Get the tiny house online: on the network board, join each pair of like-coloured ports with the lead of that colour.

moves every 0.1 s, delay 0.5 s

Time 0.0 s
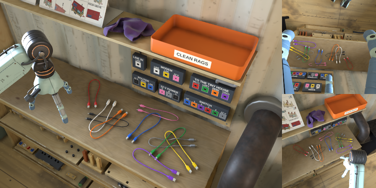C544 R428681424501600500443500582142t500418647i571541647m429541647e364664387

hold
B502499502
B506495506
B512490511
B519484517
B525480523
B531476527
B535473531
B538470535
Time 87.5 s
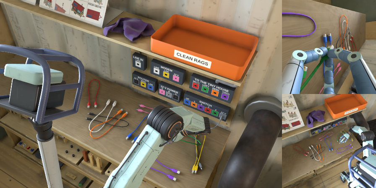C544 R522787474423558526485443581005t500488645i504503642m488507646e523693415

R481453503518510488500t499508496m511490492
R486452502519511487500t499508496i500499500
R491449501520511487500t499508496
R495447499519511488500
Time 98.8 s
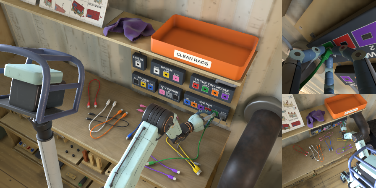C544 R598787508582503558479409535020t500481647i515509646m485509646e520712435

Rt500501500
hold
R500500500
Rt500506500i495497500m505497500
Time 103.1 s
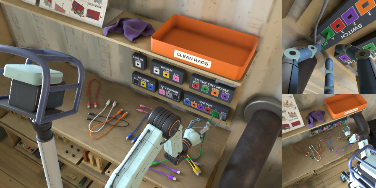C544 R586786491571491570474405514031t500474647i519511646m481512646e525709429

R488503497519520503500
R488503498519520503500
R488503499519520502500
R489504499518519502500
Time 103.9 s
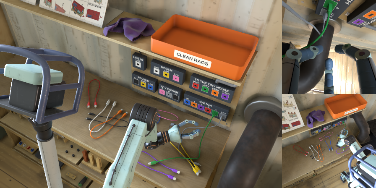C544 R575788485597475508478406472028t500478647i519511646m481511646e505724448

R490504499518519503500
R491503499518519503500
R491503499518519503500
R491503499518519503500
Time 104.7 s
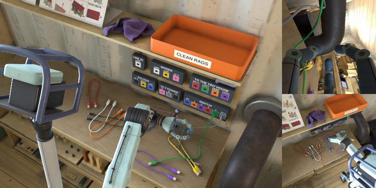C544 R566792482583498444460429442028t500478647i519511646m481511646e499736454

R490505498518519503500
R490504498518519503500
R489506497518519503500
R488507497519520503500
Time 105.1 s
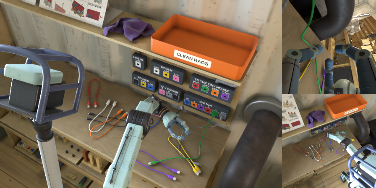C544 R561794481563520425445444438028t500478647i519511646m481511646e501740454

R487508497519520503500
R486511496517518503500
R486515496512512502500
R487518498506506501500
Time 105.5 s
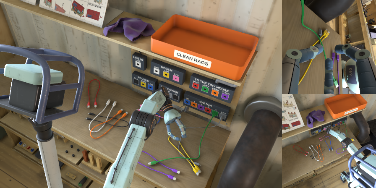C544 R556797480539544419430458443028t500478647i519511646m481511646e505740453

R492512499
R497504500
R500500500
hold
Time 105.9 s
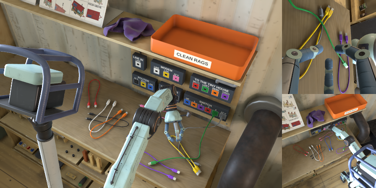C544 R550802478515567427417469455028t500478647i519511646m481511646e510731449

hold
B500502500
B500504500
B500506500
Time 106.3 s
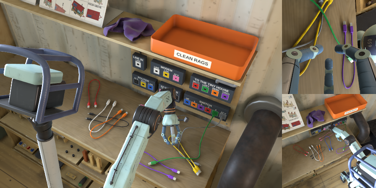C544 R546807478510571430414471457028t500478647i519511646m481511646e509728448

B500508500
B500510500
B500513500
B500515500
B500517500
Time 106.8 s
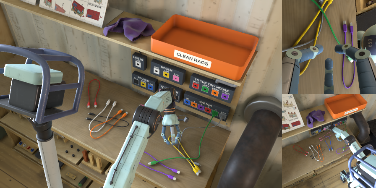C544 R545807478510571430415470457028t500478647i519511646m481511646e509728448

B500519500
B500521500
B500524500
B500525500
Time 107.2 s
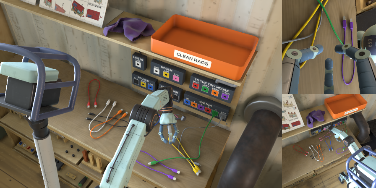C544 R542807480510571430415470457028t500478647i519511646m481511646e505728451

B500527499
B500529499
B499531500
B499532500
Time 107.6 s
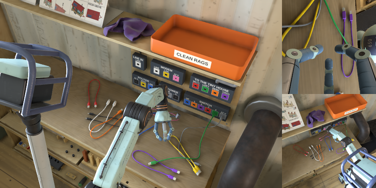C544 R535807485510571430415470457028t500478647i519511646m481511646e498728455

B500533500
B500534500
B500535500
B500536500
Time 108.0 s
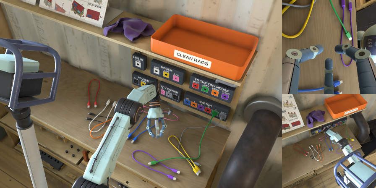C544 R525807491510571430414470458028t500478647i519511646m481511646e488728461

B500538500
B500539499
B500539499
B500539500
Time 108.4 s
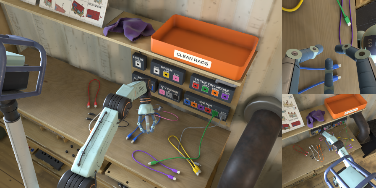C544 R512807498510571430414470457028t500478647i519511646m481511646e475728468

B499539500
B499539500
B500540500
B500540500
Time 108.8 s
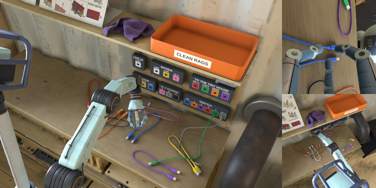C544 R498807506510571430414470458028t500478647i519511646m481511646e461728477

B500540500
B500540500
B500539499
B500538499
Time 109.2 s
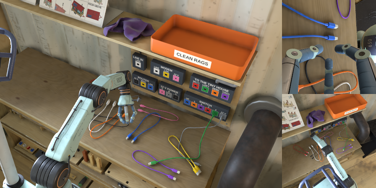C544 R483807515510571430414470458028t500478647i519511646m481511646e446728485

B500537500
B500536500
B500535500
B500534500
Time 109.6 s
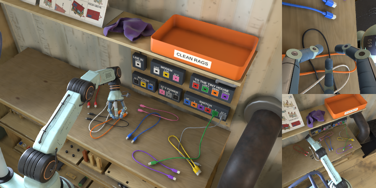C544 R468807524510571430414470458028t500478647i519511646m481511646e431728494

B499533500
B499532500
B500530500
B500528499
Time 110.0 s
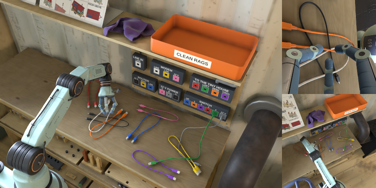C544 R454807533510571430414470458028t500478647i519511646m481511646e417728503

B500527499
B500525500
B500523500
B500521500
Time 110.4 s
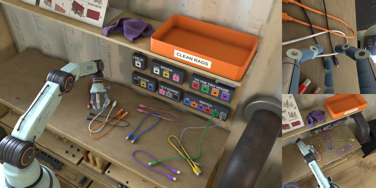C544 R441807540510571430414470458028t500478647i519511646m481511646e405728510

B500518500
B500516500
B500515500
B500512500
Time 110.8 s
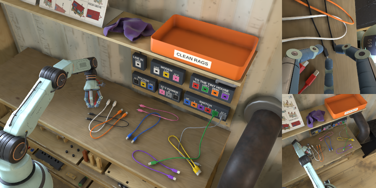C544 R431807546510571430414470458028t500478647i519511646m481511646e395728516

B500510500
B500508500
B500505500
B500503500
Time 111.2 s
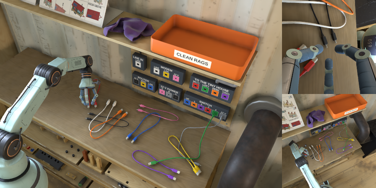C544 R424807550510571430414470458028t500478647i519511646m481511646e387728521

hold
hold
hold
R506501503499496499500t500498500i502501500m498502500
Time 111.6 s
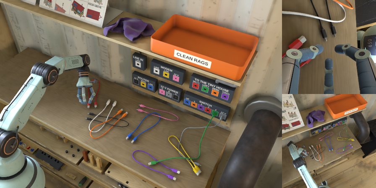C544 R420807553510571430414470458028t500478647i519511646m481511646e383728523

R512503506498492498500
R513504508497490498500t500498500i502501500
R513504508497489497500
R513504507497490497500
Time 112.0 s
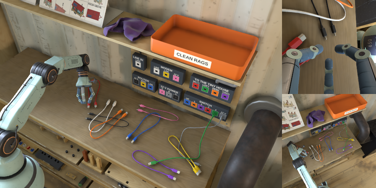C544 R419807553510571430414470458028t500478647i519511646m481511646e383728523

R513503507497490497500
R514504507497490497500
R513504507498490498500
R508507506499494499500
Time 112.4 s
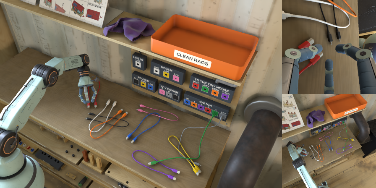C544 R425808556520568429419471449033t500475647i521512646m479513646e382732525

R503509505
R501511503
R500512502
R500511501
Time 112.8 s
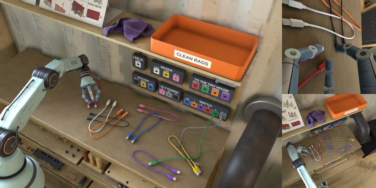C544 R431810559533564431426472439033t500475647i521512647m479513646e381738527

R500511501m496499501
R500508500m492500503
Rm488501504
Rm485502505
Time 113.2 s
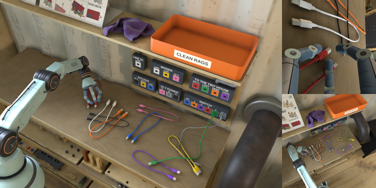C544 R432813561536563431428472436033t500475647i521512647m480513646e381743528

Rm483503505
Rm482503505
R499503500m481503505
R499501500500500500500m479503504
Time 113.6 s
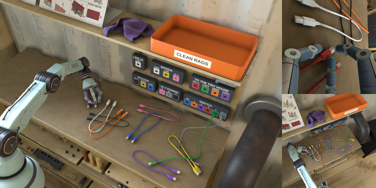C544 R433816561535564432428472436027t500475647i521512647m490512644e381746528

Rm478502504
Rm479501503
Rm479500503
R499502501m479499503
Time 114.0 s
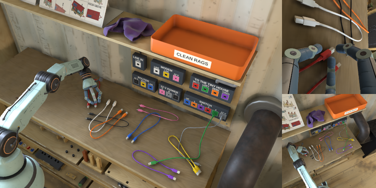C544 R433815561535564432428472436028t500475647i521512647m488513645e381746528

R498496502m479499503
R496487503m481497502
R492475505499501499500m495498500
R487469507499501501500m510498498
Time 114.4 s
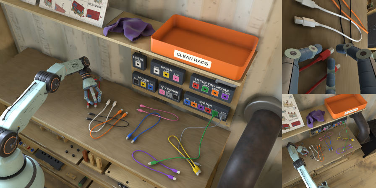C544 R433815561535564432429471436032t500475647i521512647m484516646e382746528

R479473507498502502500m514499498
R474479506497502502500m512499498
R478495500
R486508495499501501500
